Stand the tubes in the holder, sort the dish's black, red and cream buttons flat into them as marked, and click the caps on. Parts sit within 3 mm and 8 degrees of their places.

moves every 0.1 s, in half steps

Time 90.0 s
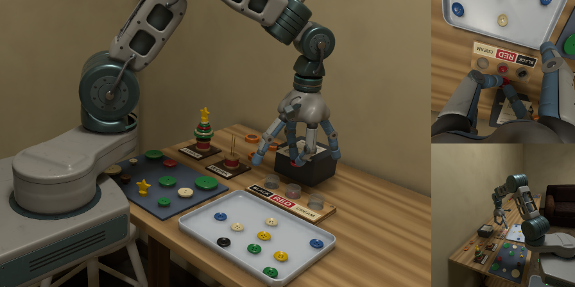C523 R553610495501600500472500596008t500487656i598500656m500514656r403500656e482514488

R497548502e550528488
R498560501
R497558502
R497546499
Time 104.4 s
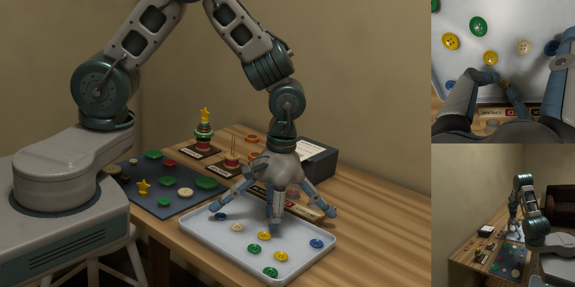C523 R538633467500600499500501600022t500479658i624500638m500521657r376500638e483515478

Rt500505500m500495500
Rt500505500m500498500
Rt500505497m500492496
Ri498500501r502500501
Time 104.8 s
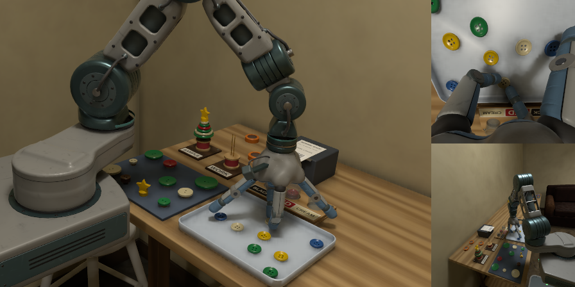C523 R538633467500600499500501600018t500482657i624500638m500519657r376500638e483514478

R498504504t500506497i498500502m500489495r502500502
Ri497500503m500491497r503500503
Ri496500503r504500503
hold
hold
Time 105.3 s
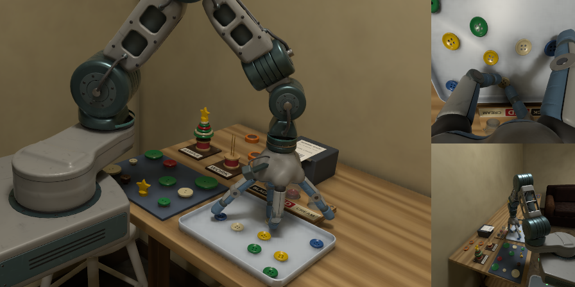C523 R538633467500600499500501600016t500483657i619500642m500518657r381500642e483514478

hold
R497502502
hold
R498504504
hold
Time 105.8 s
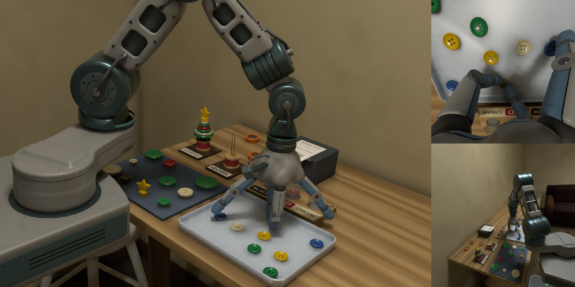C523 R538633467500600499500501600011t500486656i618500642m500515656r382500642e483514478

R498504504
Rt500503499i499500501m500495498r501500501
Rm500494497
Rt500504498i498500502m500492496r502500502
Rt500505497m500491495
hold
Rt500507497i498500501m500489494r502500501
Rt500508496i498500502m500488493r502500502
